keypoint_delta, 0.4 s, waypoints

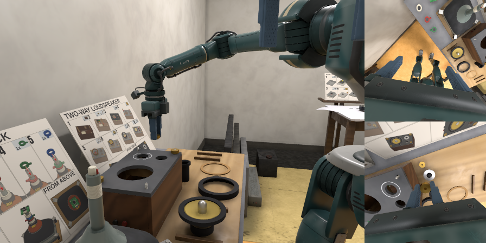R -92 246 851, 0 100 0, 32 0 95, 25. L 131 -27 285, 0 100 0, -38 0 93, 110. Base. Camera 417, 0 23 97, 100 1 0

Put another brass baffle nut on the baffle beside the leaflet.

R452478452513500523485500479 L500500500 B500500500
